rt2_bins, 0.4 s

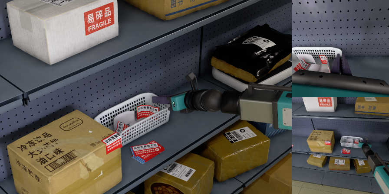R 597 634 55, 72 57 -39, 55 -81 -17, 7. Camera -877 868 1016, 84 -11 -54, -13 -99 -1

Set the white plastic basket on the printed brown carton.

0 122 128 166 128 128 128 254
